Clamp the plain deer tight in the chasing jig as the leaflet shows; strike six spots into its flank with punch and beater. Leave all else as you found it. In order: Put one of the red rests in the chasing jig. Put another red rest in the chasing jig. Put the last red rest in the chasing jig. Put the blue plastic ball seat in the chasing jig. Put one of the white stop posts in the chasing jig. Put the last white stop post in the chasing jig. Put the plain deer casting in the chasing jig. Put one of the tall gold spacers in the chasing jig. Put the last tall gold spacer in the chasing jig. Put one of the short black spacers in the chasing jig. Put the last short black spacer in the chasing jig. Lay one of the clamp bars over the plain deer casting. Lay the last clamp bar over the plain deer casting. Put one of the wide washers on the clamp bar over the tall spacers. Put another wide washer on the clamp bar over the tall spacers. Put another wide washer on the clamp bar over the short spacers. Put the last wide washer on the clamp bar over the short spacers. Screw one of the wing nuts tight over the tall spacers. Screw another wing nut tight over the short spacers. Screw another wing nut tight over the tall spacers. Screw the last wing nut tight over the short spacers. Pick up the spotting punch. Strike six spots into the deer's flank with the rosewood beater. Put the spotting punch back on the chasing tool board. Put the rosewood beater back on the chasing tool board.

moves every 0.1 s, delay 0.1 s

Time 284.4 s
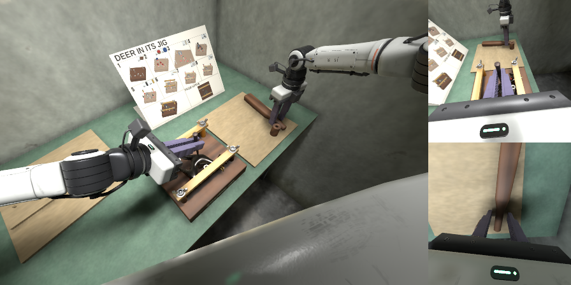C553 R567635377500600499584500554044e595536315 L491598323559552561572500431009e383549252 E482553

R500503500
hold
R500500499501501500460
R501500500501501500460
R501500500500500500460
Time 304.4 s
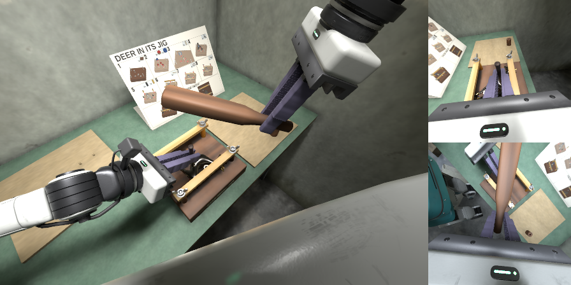C553 R526567308475597503511500599022e614511296 L488601314559553561572500431009e380564240 E482553

R507589499497500477500
R502511499500500498500
R498442499503500516500
R495416499503500523500
R494428500502500520500e531505468
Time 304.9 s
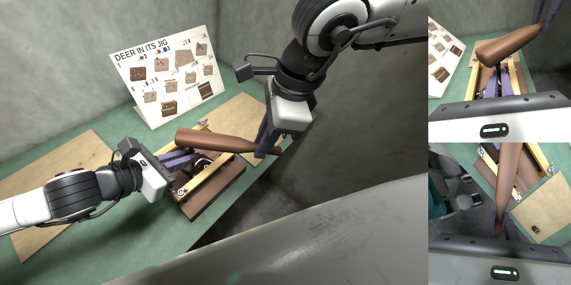C553 R527577308484599502511499599023e614511296 L488601314559553561572501431009e380564240 E482553

R496461501501500511500
R498488500
hold
hold
R500499495500500505500 L500498500
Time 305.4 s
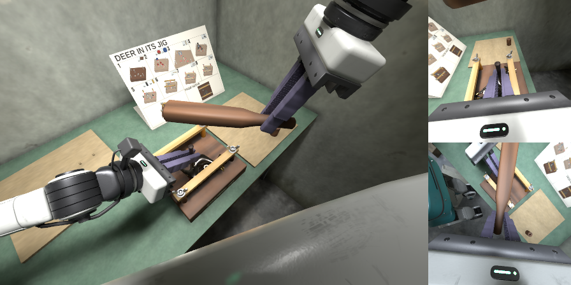C553 R526563307471596503511500599022e618512291 L488601314559553561572500431009e381564240 E482553

R500499490501500508500 L500495499
R501499492501500506500 L500494495502500498500
L499497492504500497500
R499499500 L498501494
L500503497
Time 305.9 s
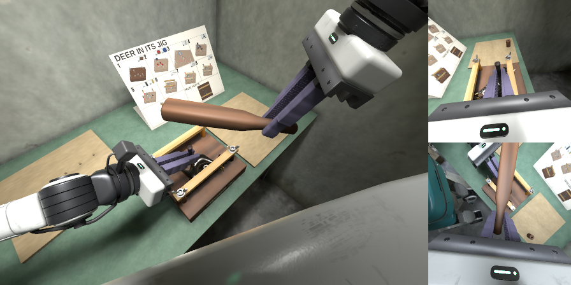C553 R526562305464593504511500599022e622516288 L488600312560550562572500431009e380566236 E482553

L501503500
L500504500
R500499500500500501500
hold
hold
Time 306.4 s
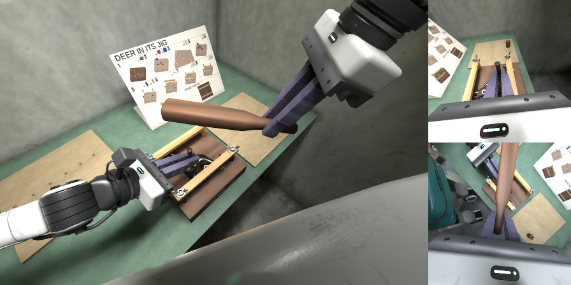C553 R526562305464593504511500599022e622516288 L488601311560549563572501430009e380566236 E482553

hold
R501548500498500488500
R504597500497500475500e456486545
R504601499497499474500e442489552
R501529499500499493500e481497515
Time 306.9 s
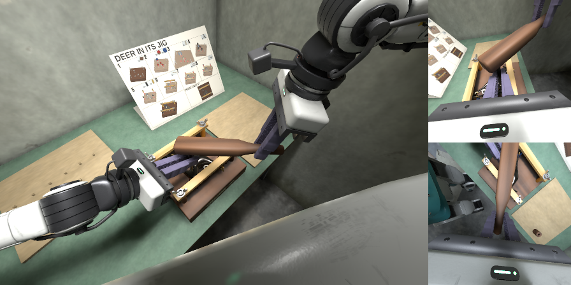C554 R527593305491600500511501599023e607512302 L488601311560550563572501431009e380566235 E482553

R498455499502500512500e526503475
R496419499503500522500e542507458 L502500499500500500500
R494420499502500522500e534510463
R495450500501500514500 L500501500
R498482500
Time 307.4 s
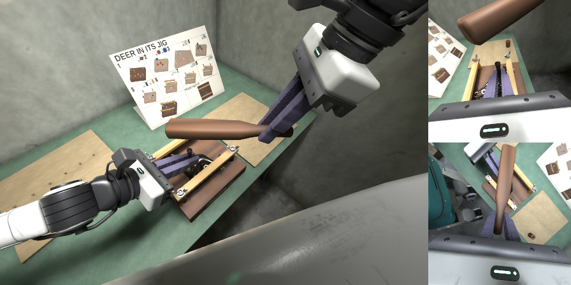C553 R525563305464593504510500599022e621515288 L488601312560549563572501430009e380566236 E482553

hold
hold
R506501512500503501500 L501492500e499492505
R513503524500506501500 L502483501
R520504536500509500500 L506475506
